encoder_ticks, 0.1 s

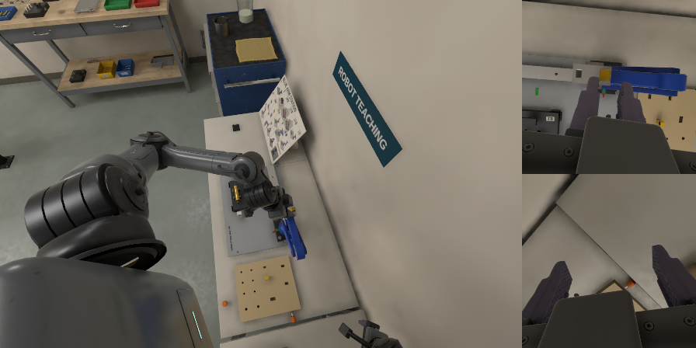R joints -7 9 -17 105 22 -94 46, 390 -221 971, 6 -7 -100, -77 -64 0, 94. L joints 4 52 -27 128 -60 -53 88, 391 222 1084, 46 -15 -87, -39 -92 -5, 24. Torso joints 667. Base. Head 61 61. Camera 191 57 1782, 23 42 -88, 88 -48 0
1971,2145,1858,3239,2302,980,2568,94,2088,2639,1739,3505,1366,1450,3055,24,667,0,0,2048,2745,2745

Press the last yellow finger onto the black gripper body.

1970,2145,1858,3239,2302,980,2568,94,2094,2647,1714,3527,1353,1437,2989,24,667,0,0,2048,2744,2745
